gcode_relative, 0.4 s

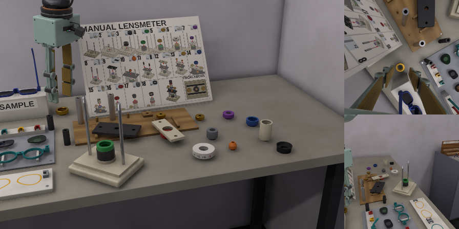R 727 678 81, -6 6 -100, -91 -41 3, 57. Base. Camera 194 -435 547, 61 67 -42, 74 -67 -1

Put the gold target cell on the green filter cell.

G91 G1 X2.0 Y4.2 Z-17.7 A0.6 B-0.7 C6.4 S57.4
